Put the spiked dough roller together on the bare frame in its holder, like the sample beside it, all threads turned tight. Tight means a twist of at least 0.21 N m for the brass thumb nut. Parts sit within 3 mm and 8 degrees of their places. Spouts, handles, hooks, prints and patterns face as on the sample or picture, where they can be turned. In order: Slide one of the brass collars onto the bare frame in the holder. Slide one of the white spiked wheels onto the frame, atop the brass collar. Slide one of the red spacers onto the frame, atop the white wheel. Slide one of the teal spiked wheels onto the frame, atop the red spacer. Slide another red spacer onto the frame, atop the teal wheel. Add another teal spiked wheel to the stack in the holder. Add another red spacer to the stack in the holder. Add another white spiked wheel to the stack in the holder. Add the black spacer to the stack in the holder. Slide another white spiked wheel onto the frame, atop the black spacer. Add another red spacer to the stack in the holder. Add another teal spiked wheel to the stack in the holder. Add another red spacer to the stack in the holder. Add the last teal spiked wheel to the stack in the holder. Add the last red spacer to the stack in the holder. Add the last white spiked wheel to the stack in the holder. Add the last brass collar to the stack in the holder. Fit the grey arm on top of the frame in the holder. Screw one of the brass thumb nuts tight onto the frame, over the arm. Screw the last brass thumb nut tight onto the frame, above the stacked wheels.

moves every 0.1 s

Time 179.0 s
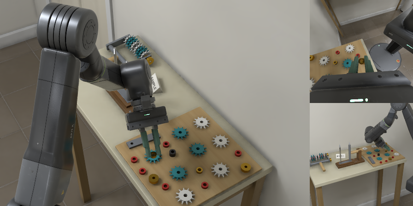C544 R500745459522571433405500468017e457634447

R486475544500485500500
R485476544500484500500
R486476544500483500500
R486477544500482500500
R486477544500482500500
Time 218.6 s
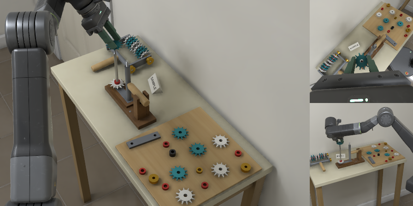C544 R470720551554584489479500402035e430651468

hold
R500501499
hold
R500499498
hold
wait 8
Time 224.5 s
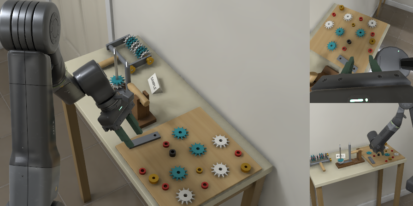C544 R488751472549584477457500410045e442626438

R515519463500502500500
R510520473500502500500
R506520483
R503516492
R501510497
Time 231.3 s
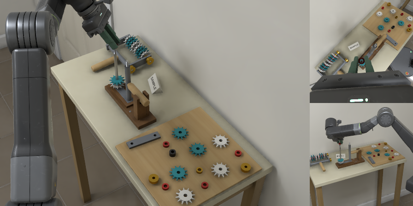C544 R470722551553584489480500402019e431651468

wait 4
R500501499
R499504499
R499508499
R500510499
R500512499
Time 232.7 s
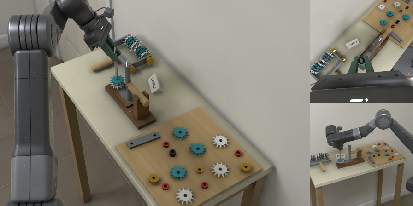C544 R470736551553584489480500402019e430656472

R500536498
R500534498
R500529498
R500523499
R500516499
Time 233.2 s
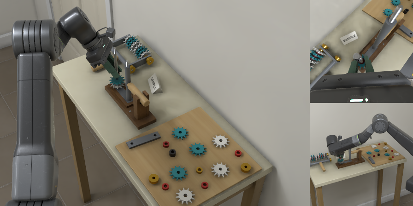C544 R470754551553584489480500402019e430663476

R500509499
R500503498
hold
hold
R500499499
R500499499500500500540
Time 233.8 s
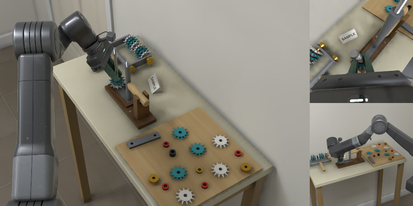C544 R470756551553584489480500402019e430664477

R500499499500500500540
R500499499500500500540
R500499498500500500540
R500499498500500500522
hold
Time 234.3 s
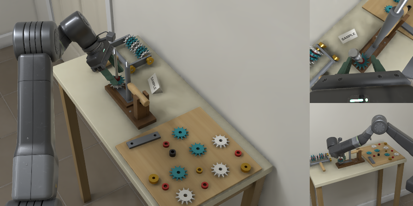C544 R470756551553584489480500402062e430664477

hold
hold
R500498499
R499492499
R497483499
R497471498501501500500
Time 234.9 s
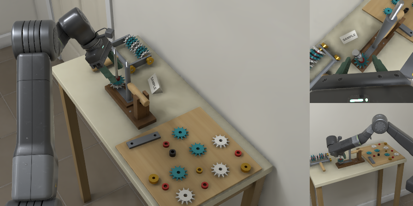C544 R469752551553584488480500402066e430663476

R499461496
R504453492500502500500
R510450488500503500500
R517453482500504500500
R522460476500504500500
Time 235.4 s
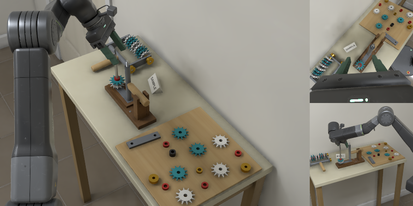C544 R474727545553584486475500403066e432651468

R528470470500504500500
R533481464500504500500
R536492461500505500500
R536501460499506500500
R536508460499505500500
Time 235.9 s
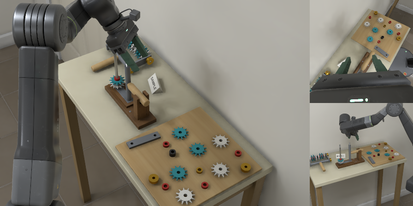C544 R492722526551584481466500406066e441638455

R535513461500505500500
R534517461500506500500
R534520462500506499500
R533523464500505499500
R532525465500505500500
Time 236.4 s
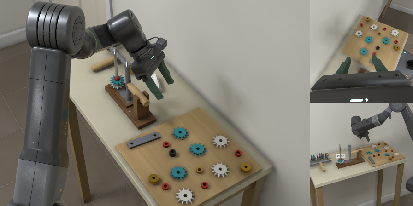C544 R511733506549584476457500410066e451634449

R532527465500505500500
R532528466500505500500
R530530467500504500500
R529531468500504500500
R527530471500503500500
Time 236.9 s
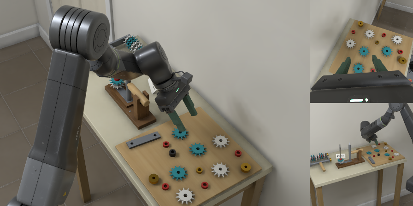C544 R528750489547584472449499414066e462637449

R524528474500503500500
R518526480
R512522486
R506516492
R502510496
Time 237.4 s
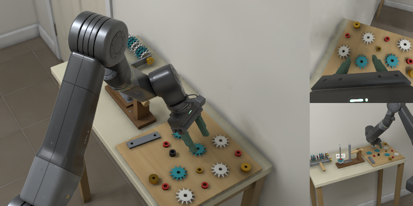C544 R536762481546584471448499415066e471643452

R500506499
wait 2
R499499499
hold
R500499499500501500500
hold
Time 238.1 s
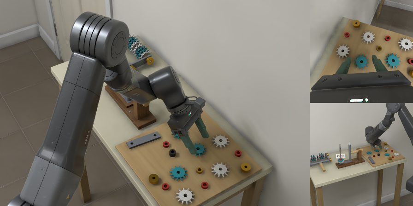C544 R536763481546584471447499415066e472644453

hold
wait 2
R499500500
R498500500
hold
hold
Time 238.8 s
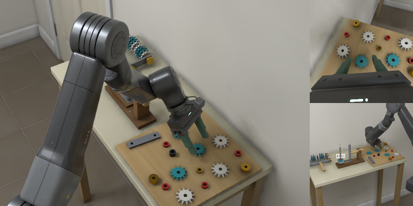C544 R536763481546584471447499415066e472644453

hold
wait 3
R500506500
R501512500
R501513500
R500510500
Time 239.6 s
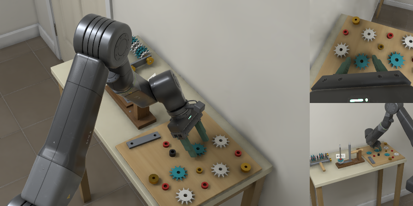C544 R536768481546584470447499415066e473646455

R499506499
R499502499
hold
hold
R500499499501500500460
R500499499501500500460
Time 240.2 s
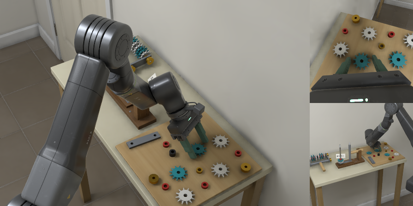C544 R536769481546584471447500415066e474647456

R500499499500500500460
hold
R499500499500500500460
R499500499500500500460
R500501499500500500490
R500501499500500500490
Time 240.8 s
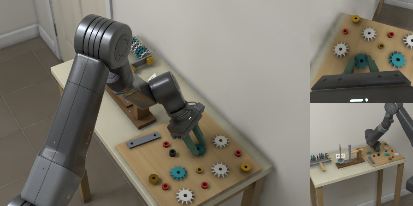C544 R536769481546584471447500415037e473647455

R500497499500500500490
R499490500
R495481505
R488473512500499500500
R480470519500497500500
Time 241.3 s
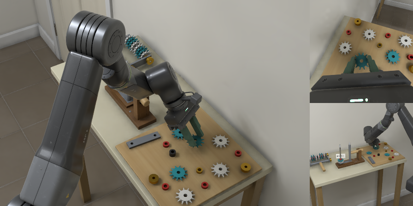C544 R533760485546584472448500415037e470643453

R475468525500497499500
R472468529500496500500
R471469531500496500500
R470470531500495500500
R470471531500495500500
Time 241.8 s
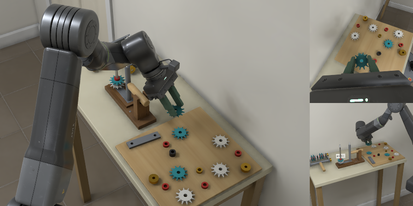C544 R517743501549584476455500411037e457638452

R470471531500495500500
R470471531500494500500
R470471531500494500500
R470472531500494500500
R470473531500494501500
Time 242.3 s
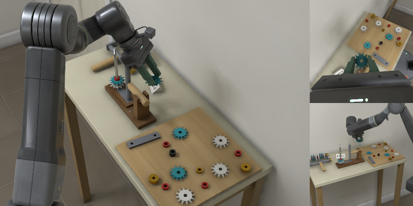C544 R500728519551584481465500406037e446636452

R470473532500494501500
R470474532500495500500
R469475533501495500500
R468478533501495500500
R467483534500495500500
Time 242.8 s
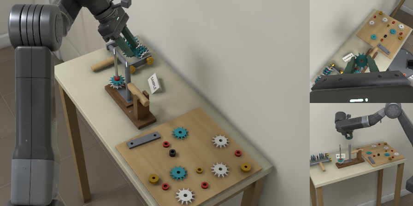C544 R482715538553584486475500403037e438640458

R469491533500496500500
R472500530500497500500
R478508522500498500500
R485514514501498500500
R493515507501499500500
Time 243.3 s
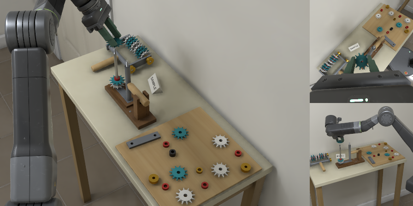C544 R470718551553584489479500402037e431650467

R497512502
R500507500
R500503498
hold
hold
hold
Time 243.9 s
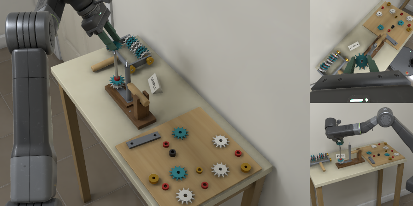C544 R469721551553584489479500402037e430652468

hold
hold
R502499498
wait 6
R499501498
R499505498
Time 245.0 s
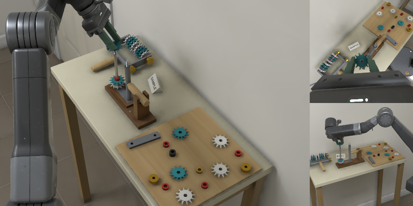C544 R470721551553584489479500402037e431652468

R499509499
R500513499
R500515499
R501516498
R501522498
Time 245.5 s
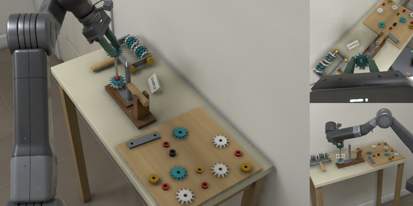C544 R469729551553584489479500402037e430654470

R500529499
R500535499
R500538498
R500534498
R500528499
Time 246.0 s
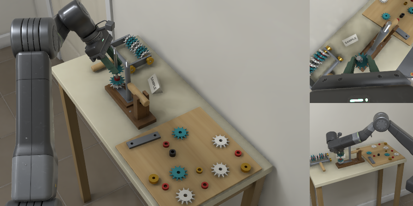C544 R470748551553584488479500402037e430660475

R500519499
R500512498
R500505498
hold
hold
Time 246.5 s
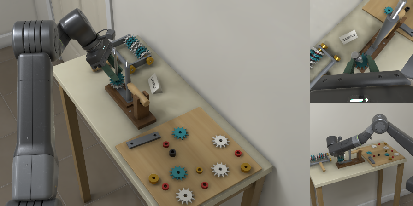C544 R469754551553584489479500402037e430663476

R500499499500500500510
R500499499500500500509
hold
hold
R500497499
R499491499
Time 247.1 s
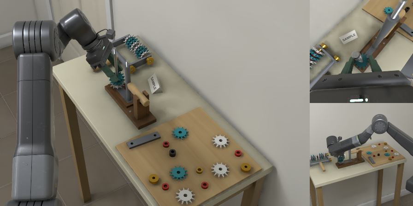C544 R469754551553584489479500402046e430663476

R497483499
R498471499
R500461498
R507454495
R514451491500501500500
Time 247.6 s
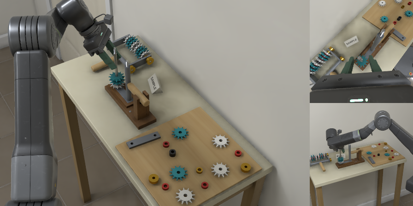C544 R470737550553584489480500402046e430656471

R523453485
R529460479500501500500
R535470473500502500500
R539480469
R541489467500502499500
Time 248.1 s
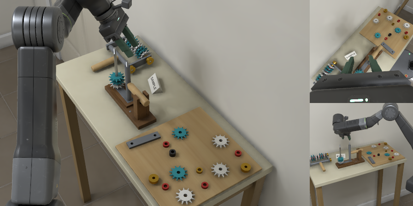C544 R486719539553584488477500403046e439643460

R542495465
R542501465500502500500
R542505465
R541509465500502500500
R540512465
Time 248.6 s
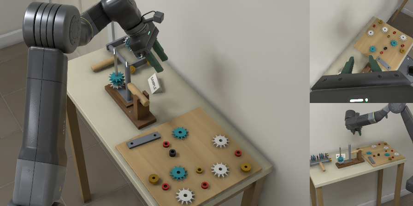C544 R509720521552584486474500404046e449635450

R540515467500502500500
R540517468
R539520468500501499500
R538521468500502499500
R537523469500502500500
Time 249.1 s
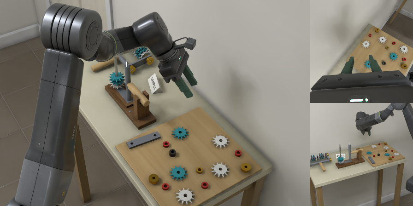C544 R531730504552584484471500404046e460634446

R537525470
R537526471500501500500
R536526471500502500500
R535528472
R535528473500501499500
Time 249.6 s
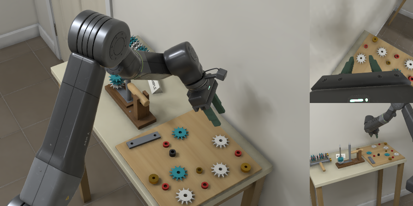C544 R552745489551584483468500405046e474639446

R532528474
R528527477
R521524482500501500500
R515521487
R508515493
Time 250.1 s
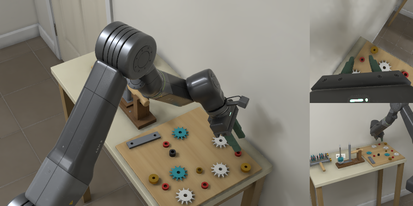C544 R566760478551584482467499406046e487647446

R502510497
R499505499
R499502500
hold
hold
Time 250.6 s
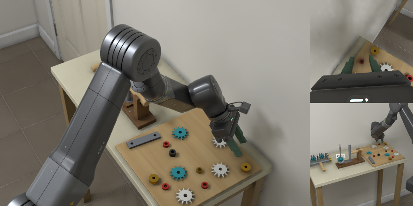C544 R567763478551584482467500406046e488649447

hold
hold
hold
R498499500
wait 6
R500506500
